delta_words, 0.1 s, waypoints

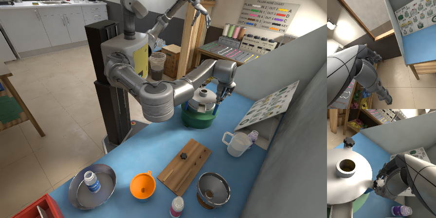R 340 475 672, 0 100 0, 72 0 69, 23, tips 15 31 134, 27 69 136, 8 70 135, -11 47 60. L 308 267 1360, 0 100 0, -95 0 30, 104, tips 9 10 133, 25 -112 135, 7 -113 135, -11 -113 131. Base. Camera 1464, 4 65 76, 100 -7 0

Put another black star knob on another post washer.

R left 1 down 1 cw 26 close 14t503531488i497481493m499486494r500499500 L near 1 tipaway 0 B500499500
